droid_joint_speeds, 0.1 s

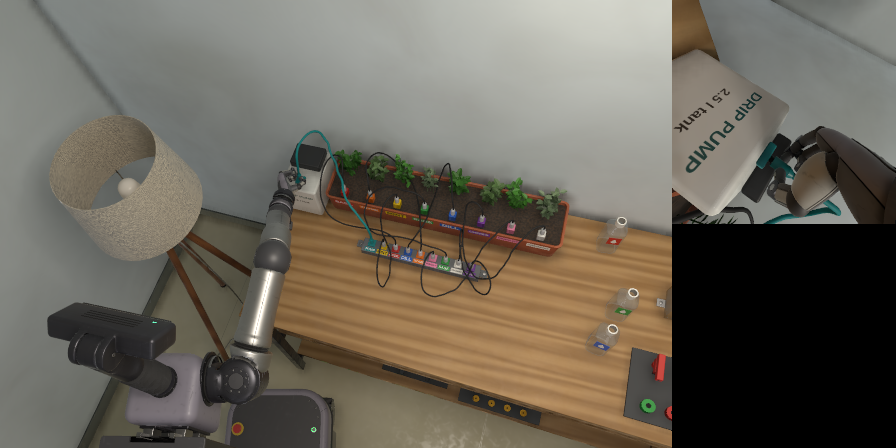R joints 107 14 19 69 6 34 -102, 735 -212 976, 66 -64 -38, 70 71 2, 1, tips 13 30 90, 15 49 91, 6 38 53, -8 37 46. Torso joints 821. Base. Camera -180 -566 2460, 44 14 -89, 3 -99 -15

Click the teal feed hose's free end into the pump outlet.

[0.00, 0.00, 0.00, 0.00, 0.00, 0.00, 0.00, 1.00, 0.000, 0.000, 0.000, 0.000, 0.000, 0.000, 0.000, 0.000, 0.000, 0.000, 0.000, 0.000, 0.000, 0.000, 0.000, 0.00]
